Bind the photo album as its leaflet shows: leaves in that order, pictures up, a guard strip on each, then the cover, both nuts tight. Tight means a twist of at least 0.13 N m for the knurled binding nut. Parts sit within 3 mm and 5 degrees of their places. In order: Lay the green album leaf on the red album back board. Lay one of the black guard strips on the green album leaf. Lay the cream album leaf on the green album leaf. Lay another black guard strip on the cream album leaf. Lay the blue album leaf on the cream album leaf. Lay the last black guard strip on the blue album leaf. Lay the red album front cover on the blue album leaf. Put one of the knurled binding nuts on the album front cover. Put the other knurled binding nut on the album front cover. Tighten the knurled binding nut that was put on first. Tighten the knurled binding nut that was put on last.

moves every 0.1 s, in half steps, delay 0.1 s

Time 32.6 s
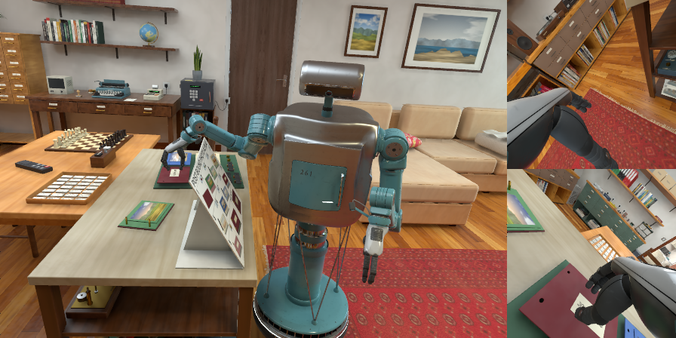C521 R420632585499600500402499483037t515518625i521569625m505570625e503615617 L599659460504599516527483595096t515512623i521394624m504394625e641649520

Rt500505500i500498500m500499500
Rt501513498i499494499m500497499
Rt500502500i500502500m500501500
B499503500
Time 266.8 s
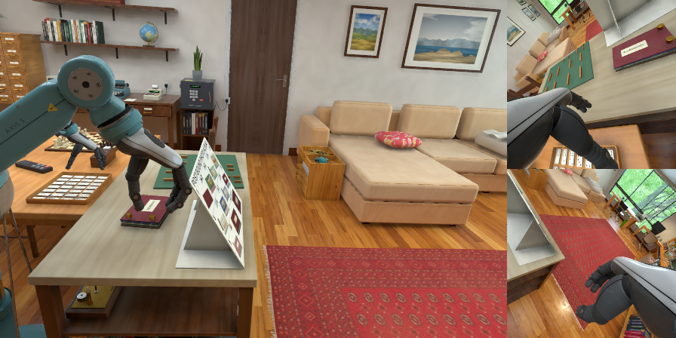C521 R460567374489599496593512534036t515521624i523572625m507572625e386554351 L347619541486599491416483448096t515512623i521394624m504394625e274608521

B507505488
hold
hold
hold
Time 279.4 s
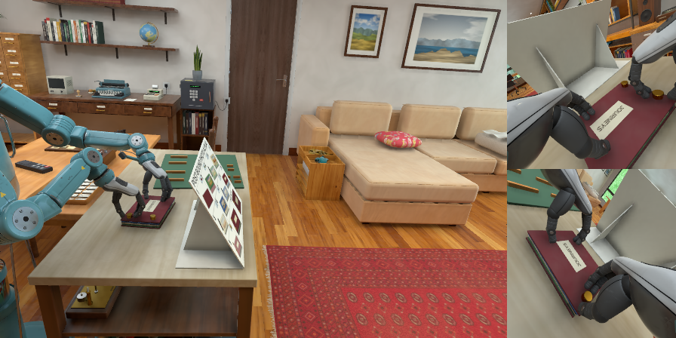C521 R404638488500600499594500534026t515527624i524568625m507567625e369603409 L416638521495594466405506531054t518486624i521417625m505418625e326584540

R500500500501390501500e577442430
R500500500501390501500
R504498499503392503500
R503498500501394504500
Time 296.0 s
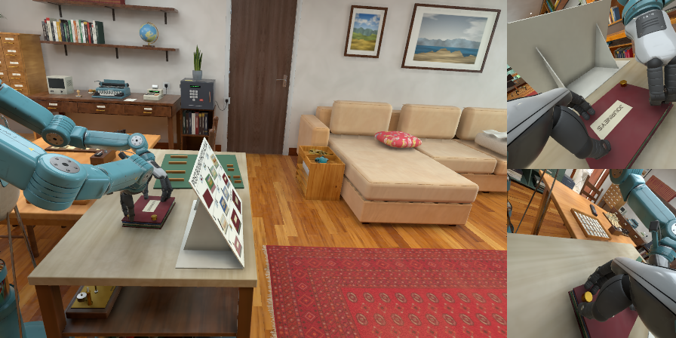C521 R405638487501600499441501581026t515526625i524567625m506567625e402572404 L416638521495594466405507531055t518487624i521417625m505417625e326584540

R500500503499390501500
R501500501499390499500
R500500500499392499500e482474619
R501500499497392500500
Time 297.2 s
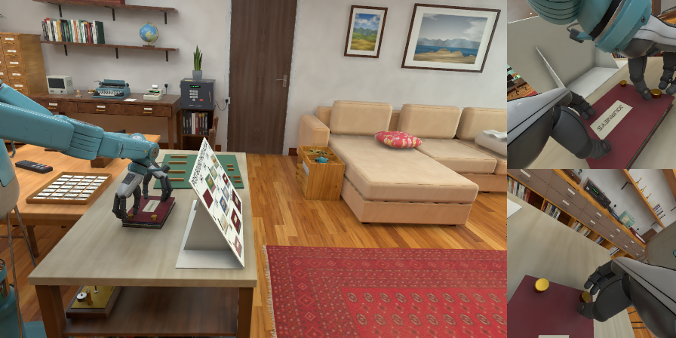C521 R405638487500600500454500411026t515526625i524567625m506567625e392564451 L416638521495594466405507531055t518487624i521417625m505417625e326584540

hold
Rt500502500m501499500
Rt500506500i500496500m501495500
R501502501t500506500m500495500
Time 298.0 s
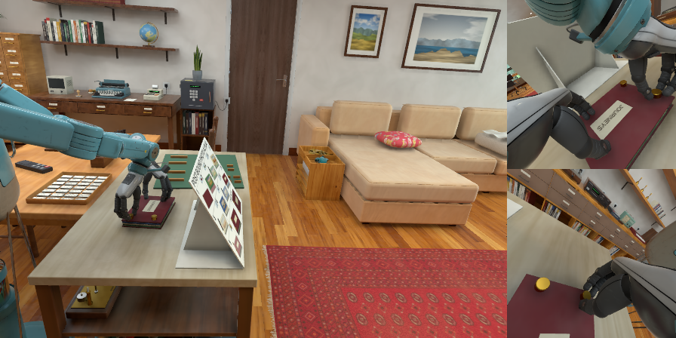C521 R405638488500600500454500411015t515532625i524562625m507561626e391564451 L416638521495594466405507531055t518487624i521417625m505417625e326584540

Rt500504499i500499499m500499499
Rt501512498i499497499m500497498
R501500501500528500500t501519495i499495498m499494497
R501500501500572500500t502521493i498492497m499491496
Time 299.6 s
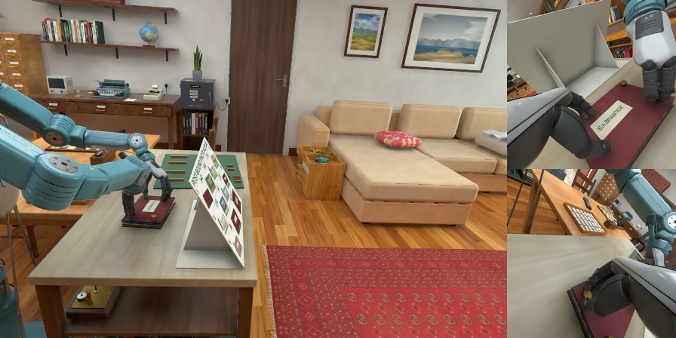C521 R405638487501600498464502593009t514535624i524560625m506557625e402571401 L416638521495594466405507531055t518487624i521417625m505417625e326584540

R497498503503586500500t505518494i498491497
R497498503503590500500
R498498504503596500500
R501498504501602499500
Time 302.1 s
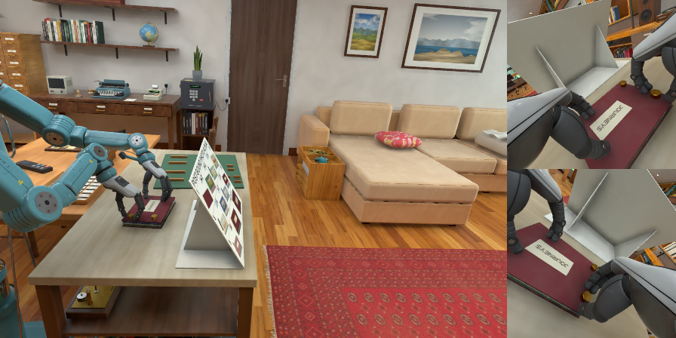C521 R405638488500600500598500481027t515526624i524567625m506568625e375599420 L416638522495594466405506531055t517487624i521417625m505417625e326584540

R501502499500474500500
R503502500499440501500e534484442
R501502501499408501500
R501500499500392500500
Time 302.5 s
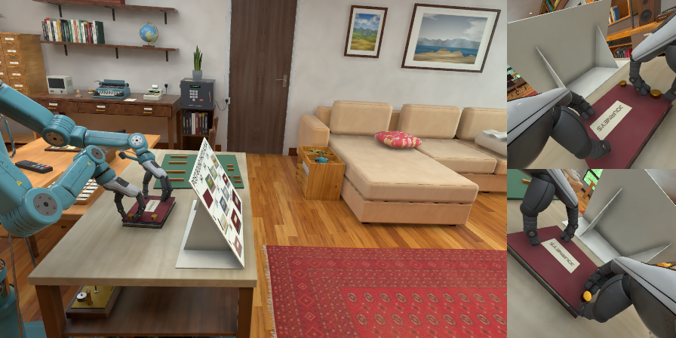C521 R405638488500600499599500512027t515526624i524567625m506568626e378597414 L416638522495594466405506531055t517487624i521417625m505417625e326584540

R499500499501388501500e555448409
R500500500501388501500
R500500500501388501500
R500500500500394503500
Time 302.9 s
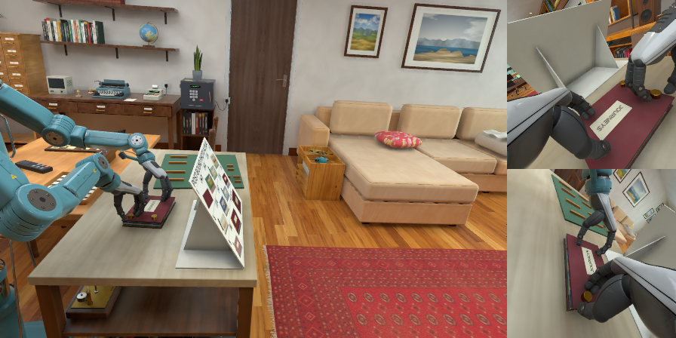C521 R405638488501600499560500580027t515526624i524567625m506568626e389587397 L416638522495594466405506531055t517487624i521417625m505417625e326584540

R503498500501402504500
R504498502503410503500e548436511
R504498502501416501500
R506500500501418501500
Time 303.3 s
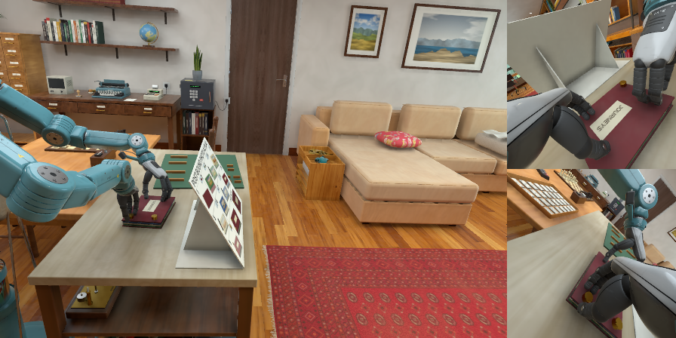C521 R405638487501600499495501600027t515526624i524567625m506568626e400574394 L416638522495594466405506531055t517487624i521417625m505417625e326584540

R504500502500412503500
R501498501501406501500
R500498503501398501500
R500500503500394500500
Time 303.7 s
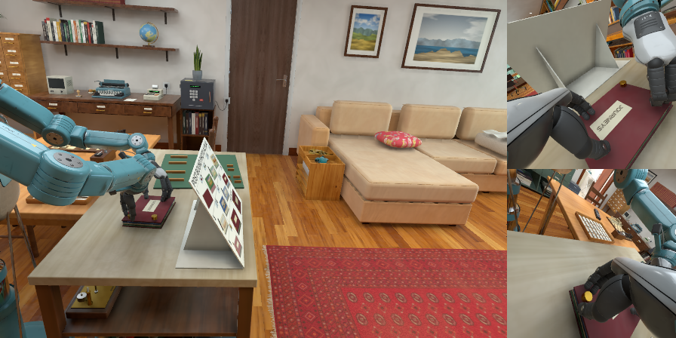C521 R405638487500600500436500576027t515526624i524567625m506568626e403570404 L416638522495594466405506531055t517487624i521417625m505417625e326584540

R500500503500390500500
R501500501500388500500e487478625
R500500500497388500500
R501498501499388499500
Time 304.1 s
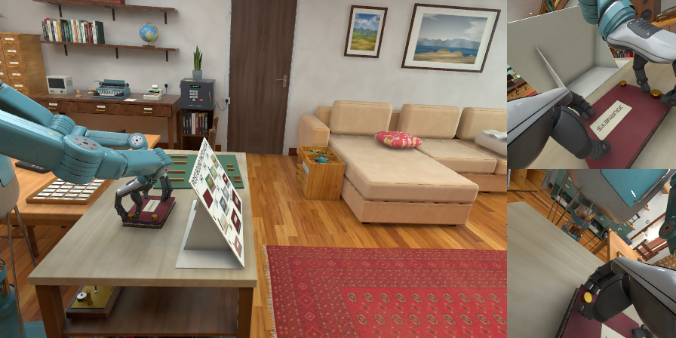C521 R405638488500600501400499507027t515526624i524567625m506568626e402568427 L416638522495594466405506531055t517487624i521417625m505417625e326584540

R501500501499388499500e458476606
R503500500497388497500
R503500500497416497500
R503500500497460497500
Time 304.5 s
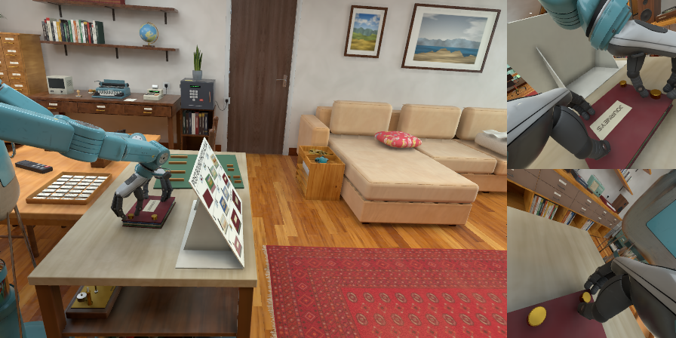C521 R405638488499600501424500434027t515526624i524567625m506568626e394564448 L416638522495594466405506531055t517487624i521417625m505417625e326584540

hold
R501502499499498499500
R500502500
Rt500503500i500496500m500496500
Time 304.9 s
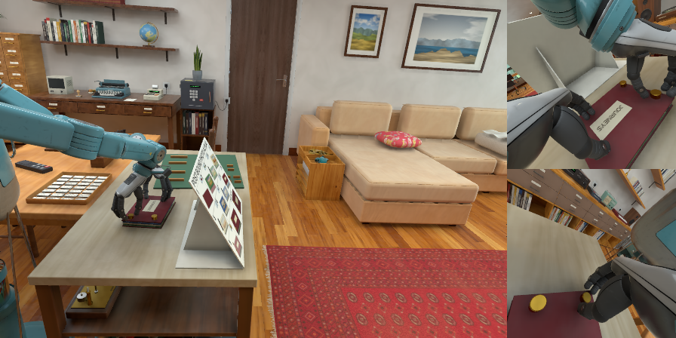C521 R405638488500600500431500427027t515526624i524567625m506568626e392563451 L416638522495594466405506531055t517487624i521417625m505417625e326584540

R501502501t500505500i500495500m500494500
R501502504i500495500
Rt500504500i500494500m500494500
Rt500504500i500495500m500494500
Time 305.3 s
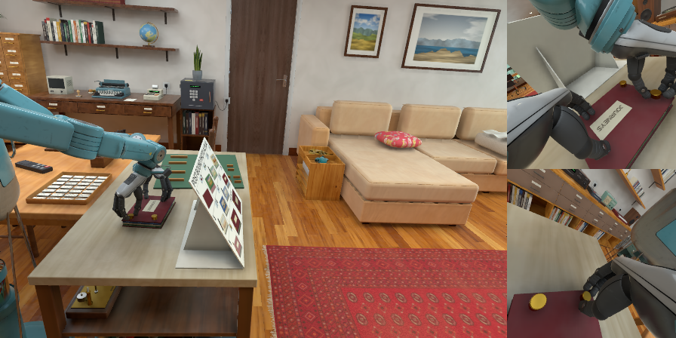C521 R405638488500600500431500427016t515531624i524561626m506561626e392563452 L416638522495594466405506531055t517487624i521417625m505417625e326584540

Rt500504500m500494500
Rt500499500i500500499m500494500
Rt500505498i499496498m500498498
R500502500500510500500t501513496i498492498m500496497
R503502500500550500500t501514496m500495496
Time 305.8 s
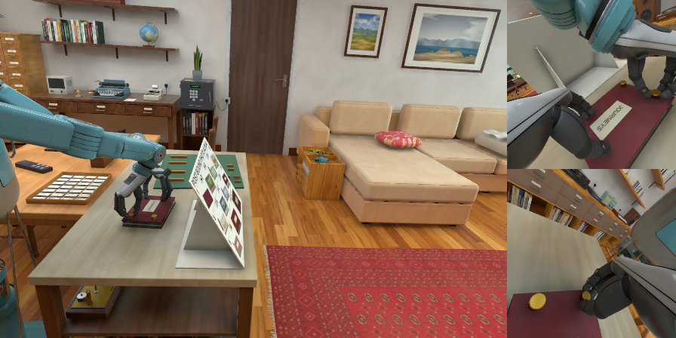C521 R405638488500600500431500427013t515531624i524560625m506557626e392564452 L416638522495594466405506531055t517487624i521417625m505417625e326584540

R501502501500590500500i499492498
R501502499500610500500e547510412
R501500499501614499500t503514496i499492497m500494498
R501500499501616501500t503516495i498491497m499493497
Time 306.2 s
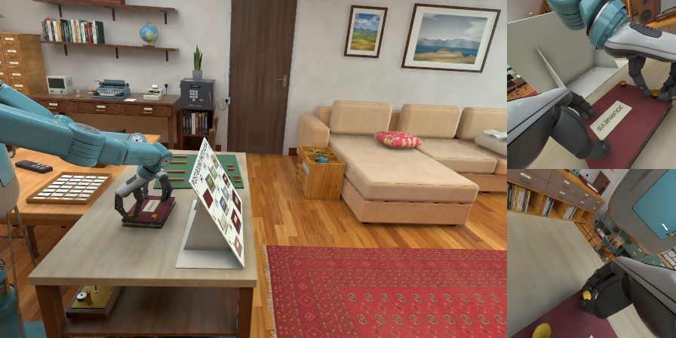C521 R405638488501600499401501483010t514532624i524559626m506557625e400566436 L416638522495594466405506531055t517487624i521417625m505417625e326584540

R500500500501616501500t504518494
R500500500501614501500e517512373
R499500499501612501500i498490497
R499500499501604501500i497490496
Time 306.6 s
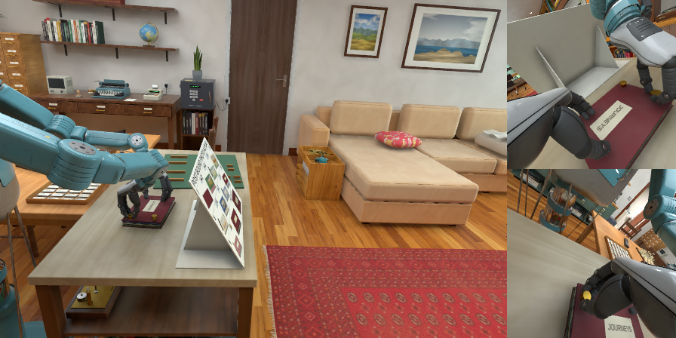C521 R405638488501600499421501561009t514533624i525559626m505556625e404569410 L416638521495594466405506531056t517487624i521417625m505417625e326584540

R499500499503594500500
R497500500503586500500
R496500501501582501500e481520452
R496500501501582501500
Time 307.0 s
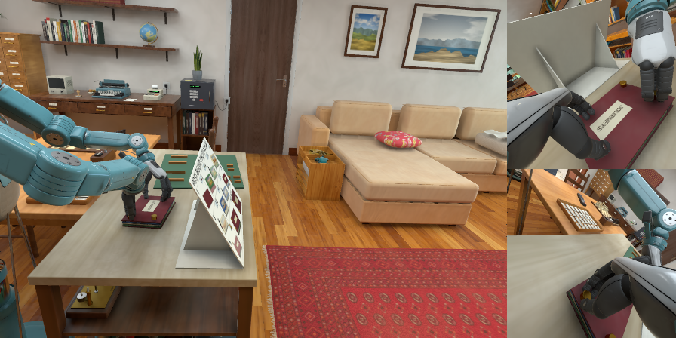C521 R405638488501600499470501595009t514534624i524560626m505556625e404568399 L416638521495594466405506531056t517487624i521417625m505417625e326584540

R496500501501586499500
R497500503501590499500
R497500503501598499500
R498500504501606499500
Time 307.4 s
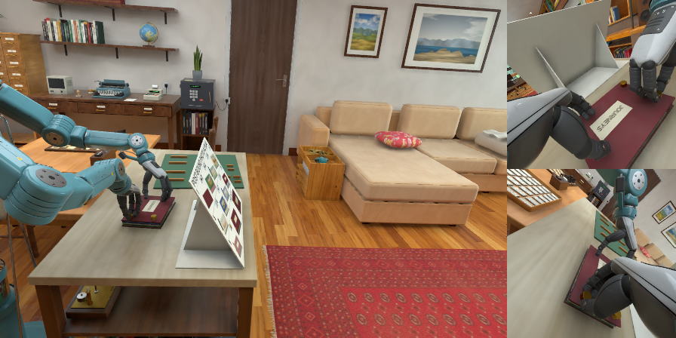C521 R405638488500600499531501595009t514534624i524559626m505556625e397577394 L416638521495594466405506531056t517488624i521417625m505417625e326584540

R498500504500612497500
R500498506500614497500
R500498506500616497500t505517494i498489496e446554592
R501498504500616497500
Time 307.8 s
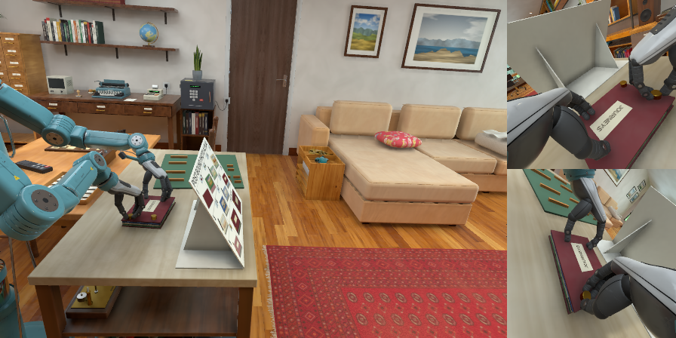C521 R405638488499600500593501536009t514533624i524559626m505555624e383594408 L416638521495594466405506531056t517488624i521417625m505417625e326584540

R500498506500598497500
R498498504499554499500
R501498504499518499500
R501498504
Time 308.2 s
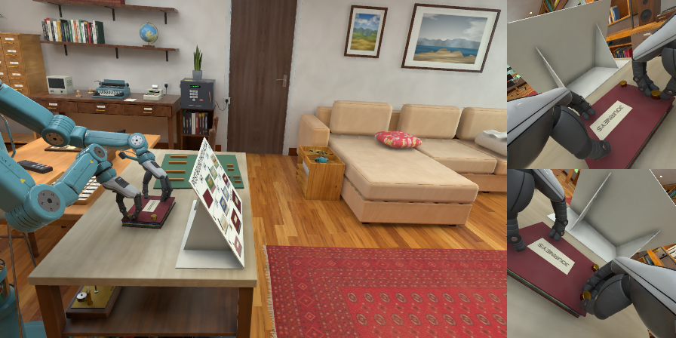C521 R405638488499600500598501482009t514533624i524559626m505555624e377597419 L416638522495594466405506531056t517488624i521417625m505417625e326584540

Rt506517494m501496498
Rt505515495i498490496m500496498
Rt502506499i499496499m500498500
Rt499500500i500501500m499500500
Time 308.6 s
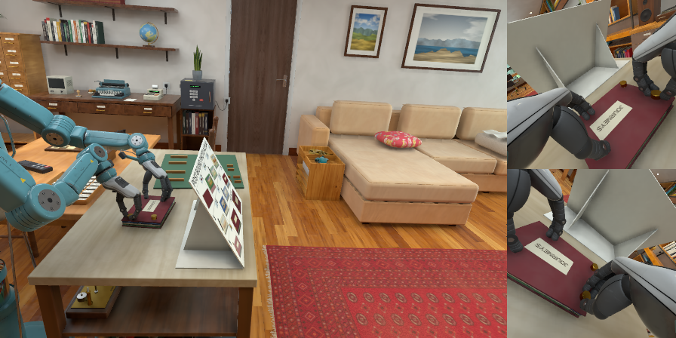C521 R405638487500600500598500480010t515533624i524559626m506555624e377597420 L416638522495594466405506531056t517488624i521417625m505417625e326584540

Rt500499500m500501500
Rt500499500i500502500m500502500
Rt500498500i500502500m500503500
Rt501496500i500505500m500505500
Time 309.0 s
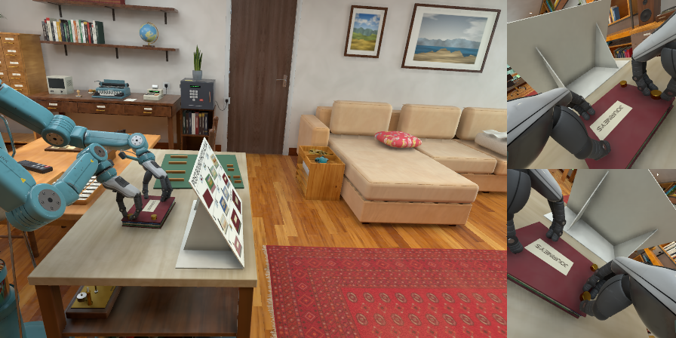C521 R405638488500600500598500480014t514530624i524561626m505558625e377597420 L416638522495594466405506531056t517488624i521417625m505417625e326584540

Rt501494500i500506500m500510500
R501500501t501496500m501509500
Rt501499500m501505500
Rm501501500
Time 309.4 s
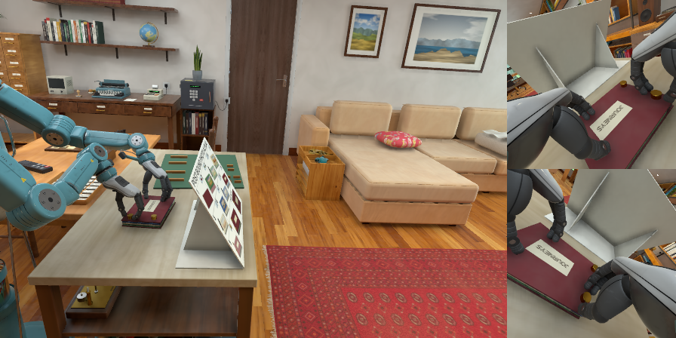C521 R405638488500600500598500481027t515525624i524568626m506568625e377597420 L416638522495594466405506531056t517488624i521417625m505417625e326584540

R500500500500492500500
R500500500500478500500
R500502500500444500500e529486446
R503502500500410500500
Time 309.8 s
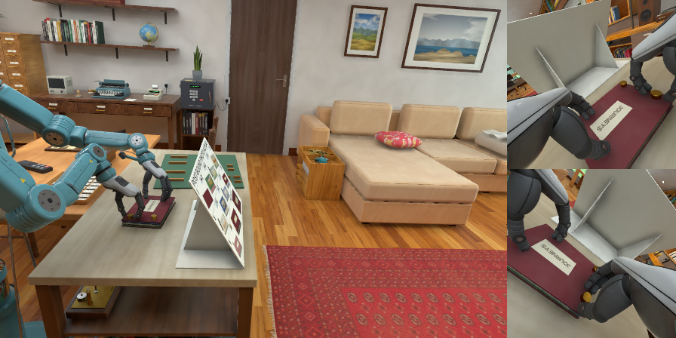C521 R405638488500600500600500493027t515526624i524568626m506568625e378597418 L416638522495594466405506531056t517488624i521417625m505417625e326584540

R503502500501392501500
R500502500500386503500e555446409
R500500500501386501500
R501500499501386501500
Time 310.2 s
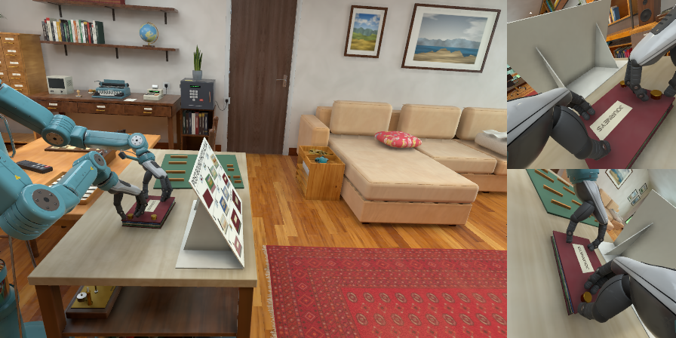C521 R405638488500600499576500565027t515526624i524568626m506568625e388590401 L416638522495594466405506531056t517488624i521417625m505417625e326584540

R501500499501394501500
R501500499500404503500e556424493
R503500500500412503500
R506500500501416501500
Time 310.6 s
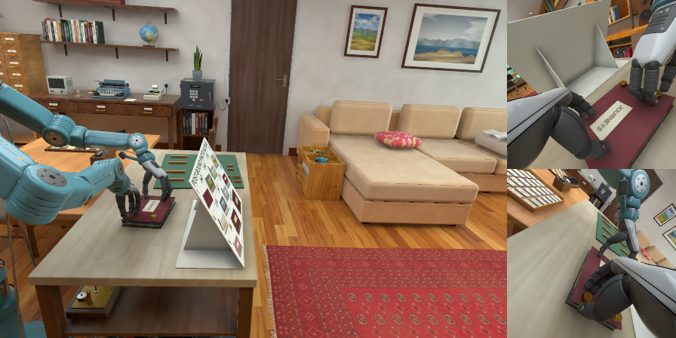C521 R404638488501600499512501599027t515526624i524568626m506568625e399575394 L416638522495594466405506531056t517488624i521417625m505417625e326584540

R504500502501420501500i500499499
R504500502500418503500
R501498501500410503500
R500496503501410501500
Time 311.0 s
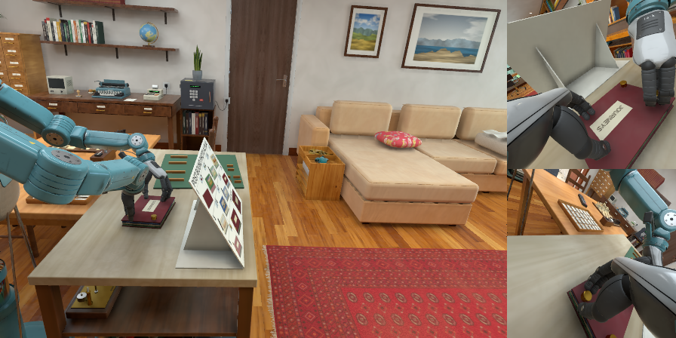C521 R405638488500600499454501589026t515526624i524567625m506568625e404568401 L416638522495594466405506531056t517488624i521417625m505417625e326584540

R497498503501440501500
hold
R503500500500496500500
hold
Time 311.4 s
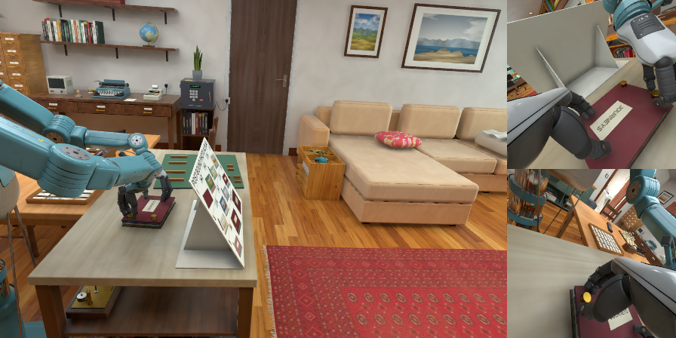C521 R405638488500600500426500568026t515526624i524567625m506568625e404569410 L416638522495594466405506531056t517488624i521417625m505417625e326584540

hold
R500502500t500505500i500497500m500496500
R499504499
Rm500495500
Rt500504500i500497500m500495500
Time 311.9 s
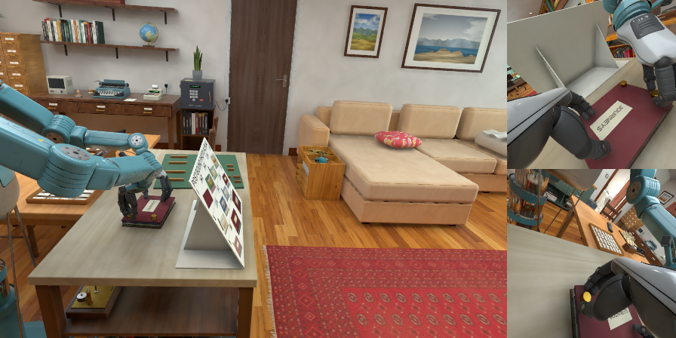C521 R405638488500600500426500568020t515529624i524565625m506565625e404569410 L416638522495594466405506531056t517488624i521417625m505417625e326584540

Rt500504500m500495500
Rt500499500i500497501m500495500
Ri500497501m500501500
R500502500500506500500i500496501m500501500
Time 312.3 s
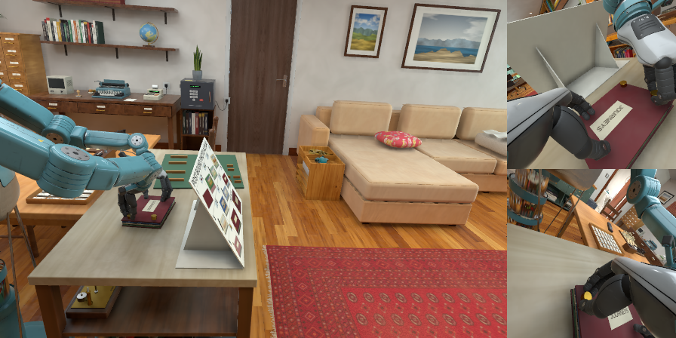C521 R405638488500600500426500568015t515531625i524562625m506560626e404569410 L416638522495594466405506531056t517488624i521417625m505417625e326584540

R501502499499540499500i500494500
R501502499499578499500i500493499
R503502497500592500500t500507499i499495498m500497499
R501502499501588501500t501515496i498493497m500492497e488506446
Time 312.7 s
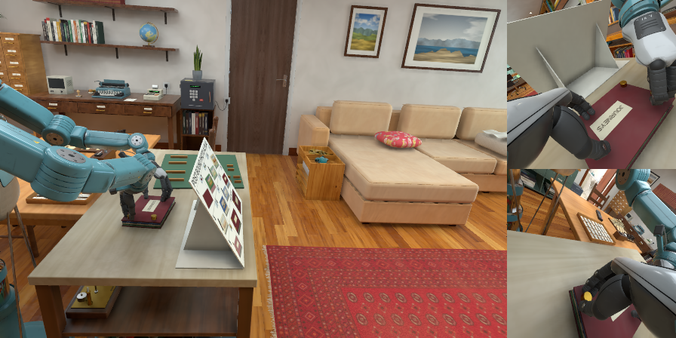C521 R404638488501600499448501585015t515530624i524557626m506561626e404569403 L416638522495594466405506531056t517488624i521417625m505417625e326584540

R500502500501586501500t502522492i497490495m499489495e470538455
R500500503501590499500t503521492i498489495m499488494e444578465
R501500501501596499500t503521492i498489496m499487494e429594481
R506500500500606497500
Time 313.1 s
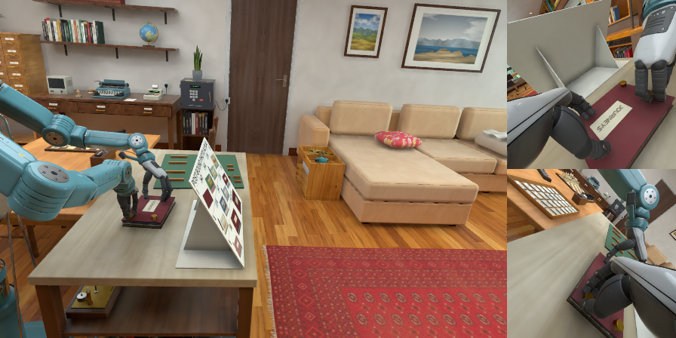C521 R404638488500600499509501600008t515534624i524554624m506561625e398576394 L416638522495594466405506531056t517488624i521417625m505417625e326584540

R506500500500612497500i497491497
R504498499500616497500
R504498499500616500500
R501500499500616500500e442546591
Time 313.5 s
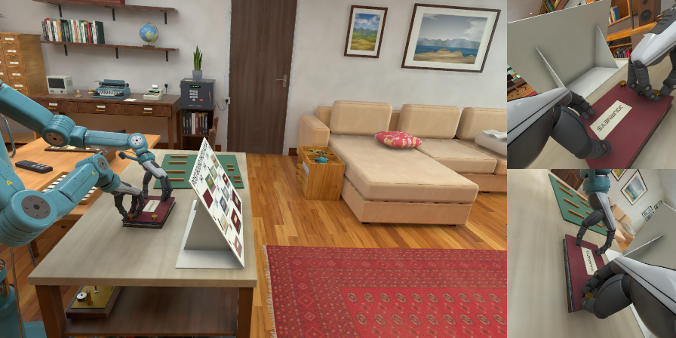C521 R405638488500600500583500555008t516535623i523555625m506561626e380596403 L416638521495594466405506531056t518487624i521417625m505417625e326584540

R499500499499614499500
R497498497496582498500e472512577
R497498497497536500500t501519493i498489495
R500498497497508500500
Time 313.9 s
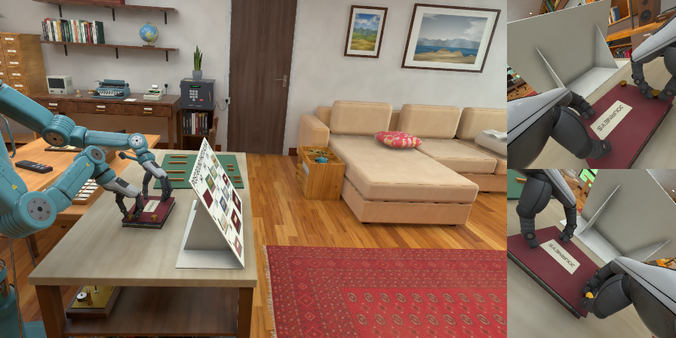C521 R405638488500600501600500494008t516535623i523555626m506561626e373600416 L416638521495594466405507531056t518487624i521417625m505417625e326584540

hold
hold
Rt500513496i498493498m500491497
Rt500503499i499499499m500498499
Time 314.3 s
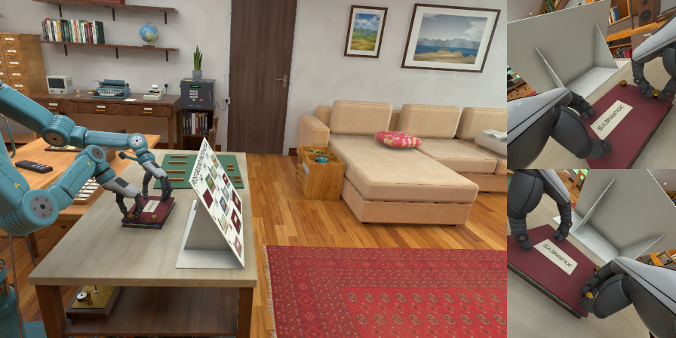C521 R405638488500600500600500490010t516534624i524555626m506561626e373600417 L416638521495594466405507531056t519488624i521417625m505417625e326584540

Rt500499500i500501500m500501500
Rt500499500i500501500m500501500
Rt500498500i500501500m500501500
Ri500502499m500502499
Rt500493500i500510500m500506499
Rt499494500i499511499
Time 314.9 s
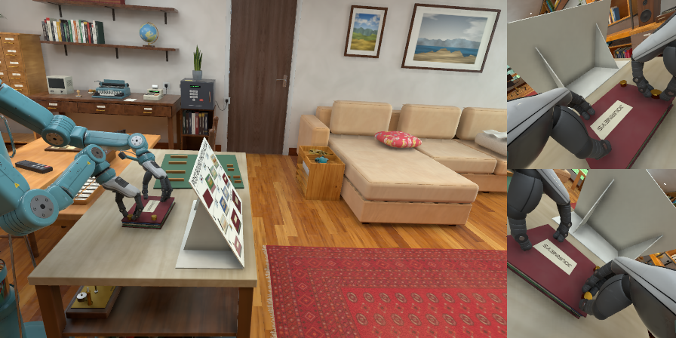C521 R405638488500600500600500490016t516531624i525559625m506564626e374600417 L416638521495594466405507531056t519488624i521417625m505417625e326584540

Rt499496500i499509500m500502500
Ri499502500
R500500503500496500500
R501500501500486500500
